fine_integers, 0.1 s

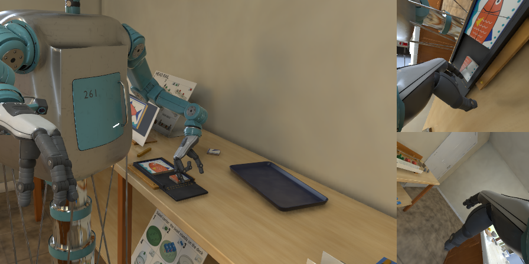R 411 -479 333, 36 -22 -91, 89 -21 40, 96, tips 15 -12 123, 21 106 124, 4 106 125. L 272 309 34, 48 -1 -88, 44 87 23, 45, tips 15 -5 124, 15 -88 125, 7 -43 74. Base. Camera 767 -804 572, -38 88 -29, 91 42 7
41112,-47948,33287,21616,16603,2128,9600,1507,-1204,12307,2120,10566,12424,406,10634,12532,27197,30878,3383,6886,25590,1656,4548,1521,-527,12438,1497,-8802,12538,655,-4347,7387,0,0,0

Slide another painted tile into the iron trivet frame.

41109,-47939,33302,21615,16599,2120,9600,1500,-1198,12309,2123,10560,12426,403,10630,12534,24578,32466,3383,6906,25591,1668,4553,1522,-537,12440,1519,-8781,12544,656,-4362,7340,-3,-2,0
